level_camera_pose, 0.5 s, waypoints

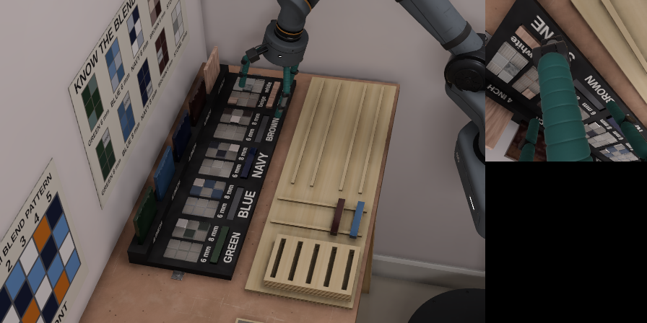R -10 1240 1496, -24 97 7, 94 26 -25, 128. Base. Camera 1309, -4 70 71, 100 6 0
R497810624476597507594526475128 B500500500

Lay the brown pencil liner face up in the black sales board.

R511809576476597507594525475128
